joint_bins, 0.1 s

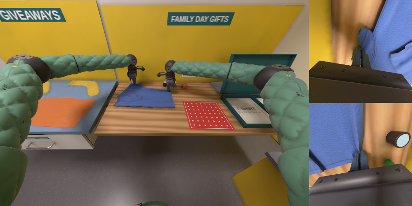R joints 92 33 -98 90 86 -79 -32, 880 -117 21, 11 0 -99, 99 0 11, 4. L joints 97 33 -105 81 93 -75 -42, 944 171 41, 11 0 -99, -99 0 -11, 4. Torso joints 537. Base. Head 0 40. Camera 151 0 505, 76 0 -65, 0 -100 0

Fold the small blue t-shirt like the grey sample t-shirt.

129 129 128 132 124 130 131 5 132 131 127 135 125 131 133 13 126 128 128 128 128 128
